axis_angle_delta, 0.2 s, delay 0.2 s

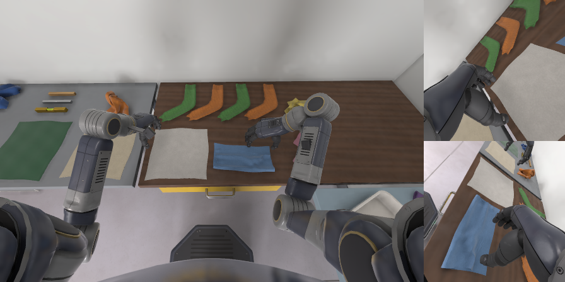R 438 -185 913, 0 -1 -100, 19 98 -1, 74, tips 15 2 125, 21 91 125, 4 91 125, -13 91 122, -27 93 108. L 469 224 930, 0 0 -100, -96 27 0, 74, tips 15 -2 124, 21 -91 125, 4 -91 126, -13 -92 121, -27 -93 108. Base. Head 0 57. Camera 103 0 1470, 54 0 -84, 0 -100 0

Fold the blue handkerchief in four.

right position: 0.0 1.3 0.0; rotation: 0.05 0.02 1.00 5.4; gripper: 7.4; thumb: 0.0 0.0 0.0; index: 0.0 0.0 0.0; middle: 0.0 0.0 0.0; ring: 0.0 0.0 0.0; little: 0.0 0.0 0.0
left position: 0.0 1.4 -0.7; rotation: 0.02 0.14 0.99 0.4; gripper: 7.4; index: 0.0 0.0 0.0; middle: 0.0 0.0 0.0; ring: 0.0 0.0 0.0; little: 0.0 0.0 0.0
base: 0.0 0.0 0.0
